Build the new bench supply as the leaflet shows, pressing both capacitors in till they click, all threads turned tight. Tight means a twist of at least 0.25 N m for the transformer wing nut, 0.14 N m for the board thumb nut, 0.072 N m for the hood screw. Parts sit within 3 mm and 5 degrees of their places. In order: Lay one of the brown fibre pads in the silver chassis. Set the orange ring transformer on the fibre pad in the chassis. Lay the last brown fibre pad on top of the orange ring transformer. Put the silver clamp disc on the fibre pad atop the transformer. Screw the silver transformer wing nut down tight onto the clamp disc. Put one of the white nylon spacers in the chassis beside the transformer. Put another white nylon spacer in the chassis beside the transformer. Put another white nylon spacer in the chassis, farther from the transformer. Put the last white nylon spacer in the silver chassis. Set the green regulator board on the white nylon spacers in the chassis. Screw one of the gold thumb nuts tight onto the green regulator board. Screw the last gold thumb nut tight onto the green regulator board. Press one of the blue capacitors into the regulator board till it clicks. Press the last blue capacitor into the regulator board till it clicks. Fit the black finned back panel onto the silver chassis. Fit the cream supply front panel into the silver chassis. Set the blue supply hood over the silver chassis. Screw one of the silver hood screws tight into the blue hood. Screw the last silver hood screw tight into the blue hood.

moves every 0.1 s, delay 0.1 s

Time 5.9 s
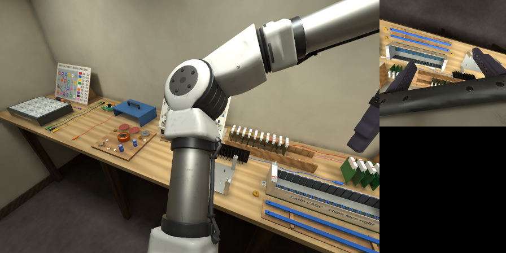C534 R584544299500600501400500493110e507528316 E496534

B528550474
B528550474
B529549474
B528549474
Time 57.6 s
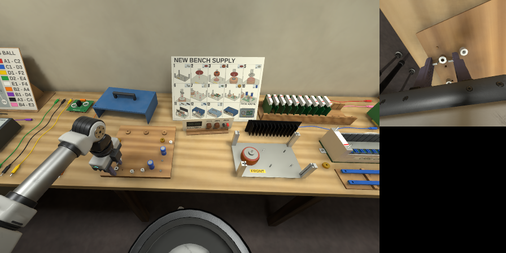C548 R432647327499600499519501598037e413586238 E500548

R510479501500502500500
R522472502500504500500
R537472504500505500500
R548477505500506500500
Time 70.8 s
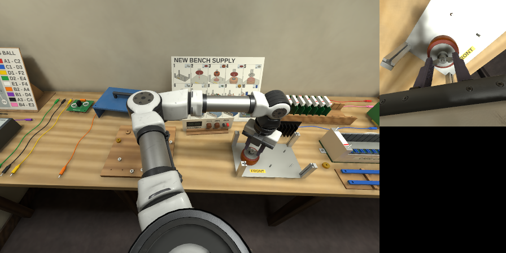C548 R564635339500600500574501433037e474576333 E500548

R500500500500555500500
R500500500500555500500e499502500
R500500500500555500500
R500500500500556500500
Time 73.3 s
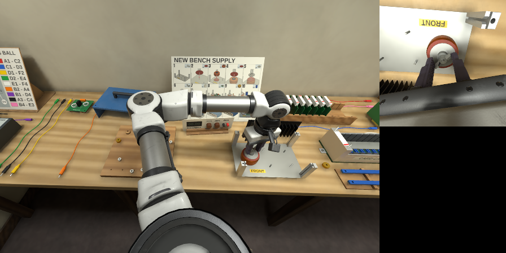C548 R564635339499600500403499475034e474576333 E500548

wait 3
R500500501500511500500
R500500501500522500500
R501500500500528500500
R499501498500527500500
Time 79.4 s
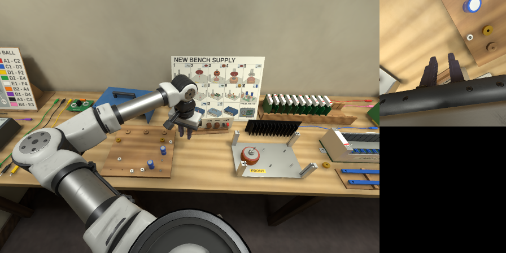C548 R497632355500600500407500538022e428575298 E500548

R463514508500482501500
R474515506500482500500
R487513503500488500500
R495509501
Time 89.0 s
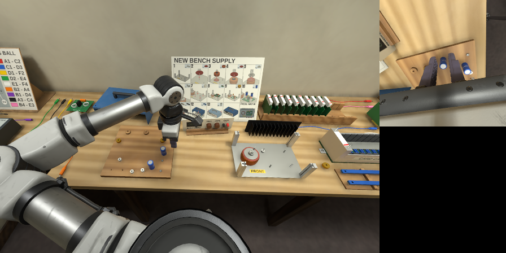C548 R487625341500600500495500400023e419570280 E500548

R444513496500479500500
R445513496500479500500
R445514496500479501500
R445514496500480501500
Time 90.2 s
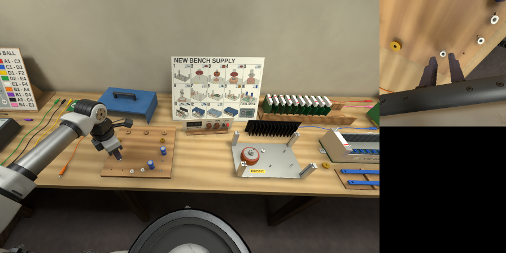C548 R432640337500600500566500425023e412577249 E500548

hold
hold
hold
R500505500
R501511499
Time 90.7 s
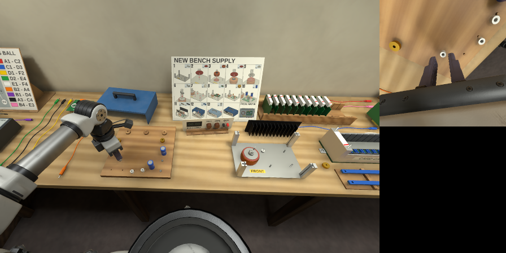C548 R432640337500600500566500425023e412578249 E500548

R501515499
R500514500
R500512500
R500509500
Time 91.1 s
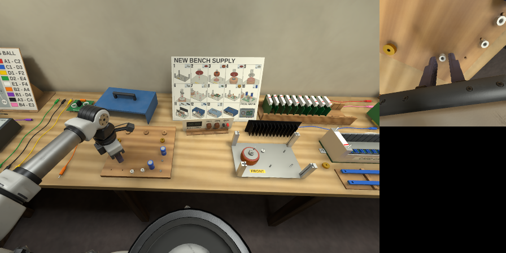C548 R433646337500600500566500425023e412580249 E500548

R500505500
hold
hold
R500500500500500500477
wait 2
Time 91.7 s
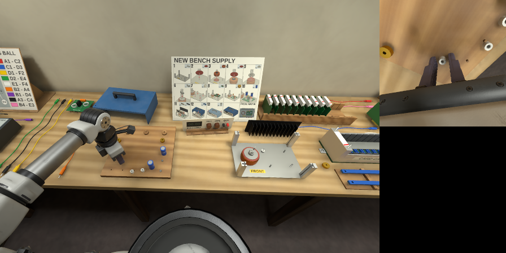C548 R433648337499600500566500425023e412581249 E500548

hold
hold
hold
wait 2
R500495500
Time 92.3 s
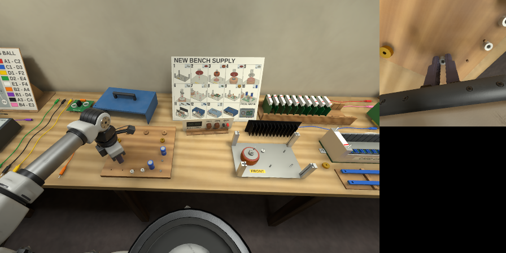C548 R432648337499600500566500425011e412581249 E500548

R502489500
R510479500
R522473499500501500500
R537472498
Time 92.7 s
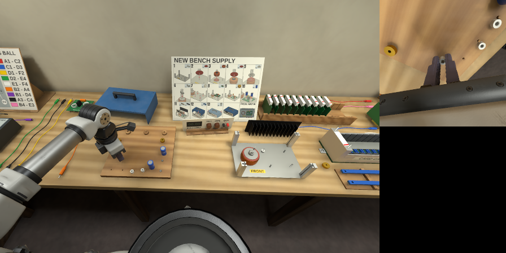C548 R435642337499600500566500425011e412579249 E500548

R549475498500502500500
R556480497e501494519
R558484497e502496524
R559487498500501499500
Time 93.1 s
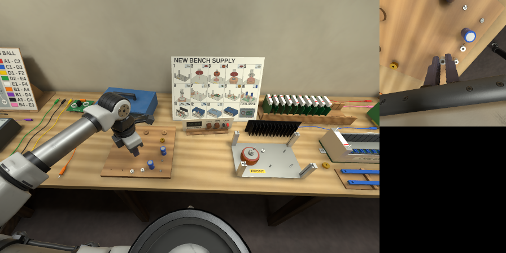C548 R455633336499600500565501424011e413573254 E500548

R559488498500502500500
R559490497
R559491497500501500500
R560492497500501499500
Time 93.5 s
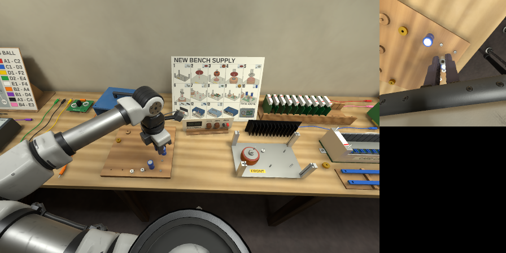C548 R478628335498600500563501423011e415570267 E500548

R560492498500502499500
R559494498
R560495497
R560496497500501499500e532496552
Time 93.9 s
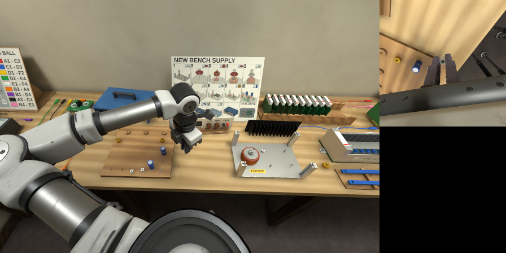C548 R506625333499600500562501422011e425566292 E500548

R560496497500502499500e536497551
R560497497e542497550
R560498497500502500500
R560500498
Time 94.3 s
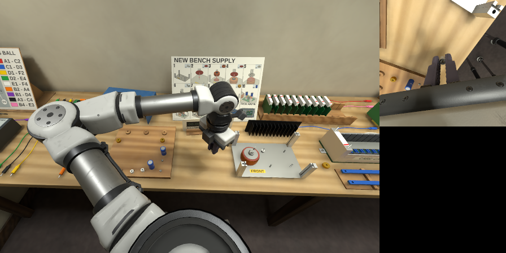C548 R527624332499600500561501420011e436565308 E500548

R560501498
R559503498500501499500
R559505497500502499500
R559508497
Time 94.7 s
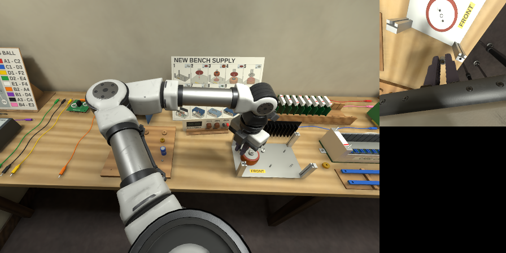C548 R551624331499600500559501419011e458563324 E500548

R559511497500501500500e559507524
R557517498500501500500e557511519
R552523498e552516515
R539529498501502499500e540515509
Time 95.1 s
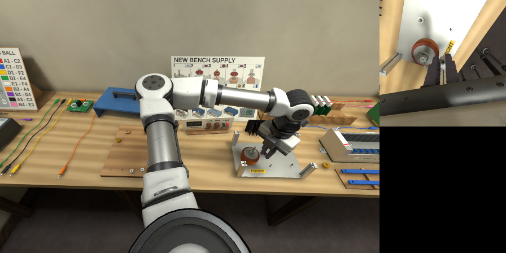C548 R577631330499600500558501418011e487566336 E500548

R524530498e525515505
R509525500
R502514501
hold
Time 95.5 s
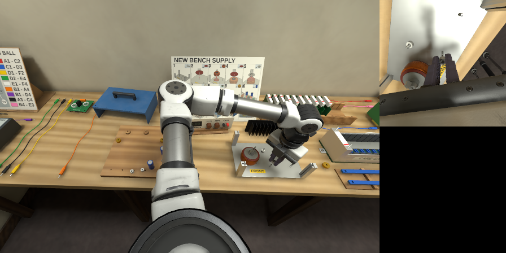C548 R583640329499600501556501417011e493571337 E500548

hold
R500500500
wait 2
R499503500
R499505500
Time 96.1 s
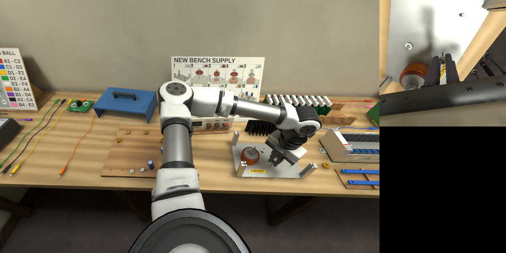C548 R583641329500600501556501417011e493572337 E500548

R499508500
R500509500
R500511500
R500511501
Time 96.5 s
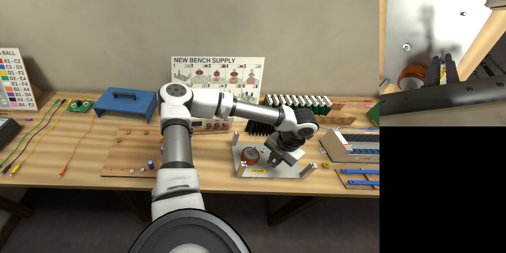C548 R583644329500600501556501417012e493573337 E500548

R500511500
R500509500
hold
hold
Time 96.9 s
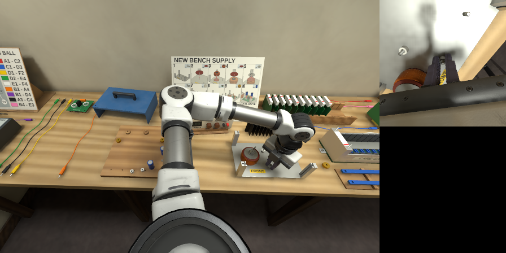C548 R583648329500600501556501417011e493575337 E500548

hold
R500500500500500500510
R500500500500500500508
hold
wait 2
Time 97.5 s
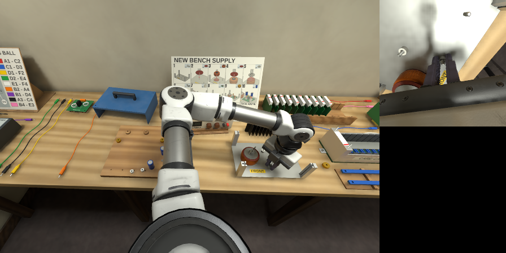C548 R583648329500600501556501417019e493575337 E500548

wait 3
R500492500
R499483500
R495469500500499500500
R488460499499498500500
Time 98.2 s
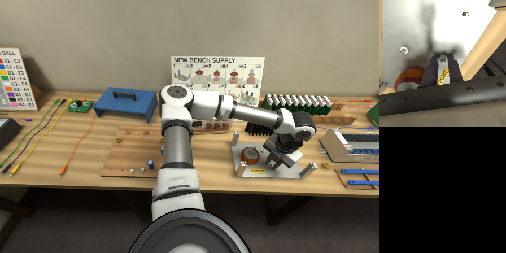C548 R583645329500600501556501417019e493574337 E500548

R474457499500497500500
R461462498500497500503
R450471498500496501500
R445478498499496501500e445493482
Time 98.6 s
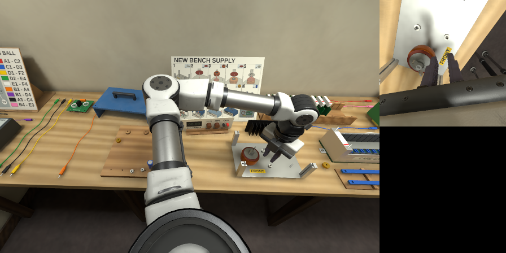C548 R571628329500600501560501420019e478563333 E500548

R443485498499497500500e444497477
R442490497499497500500
R441494497500497501500
R440496497500497501500
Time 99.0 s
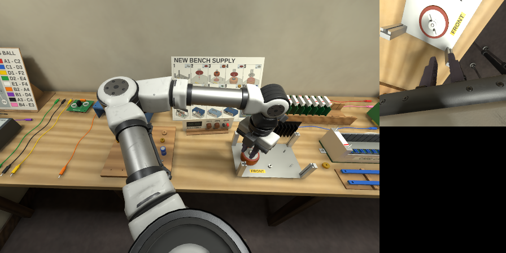C548 R551623328500600500563500422022e460562326 E500548

R440499497500497500500
R441501498500496500500
R441503498
R441504497500497501500e457511447
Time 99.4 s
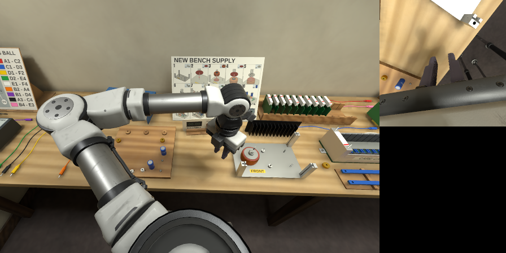C548 R527622327500600500567500425022e438563308 E500548

R441505497500496501500e461512444
R441505497499496500500
R441507498499497500500
R441508498500497500500
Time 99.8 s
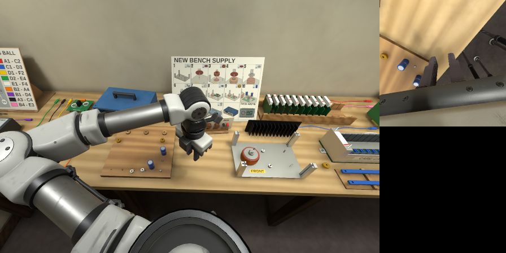C548 R503623326500600500570500429022e421567286 E500548

R441509497500497501500
R442510497500497501500
R442511497500497501500
R442513498500496501500
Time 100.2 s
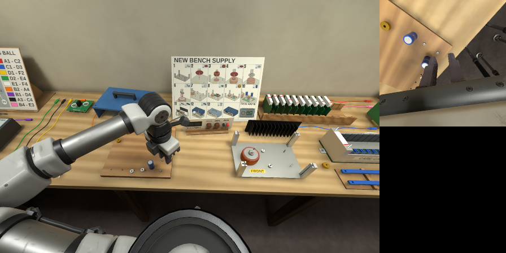C548 R479627325500600500573500432022e414571262 E500548

R443515498500496501500
R446517498500497500500
R456520498500497500500
R468521498500497500500
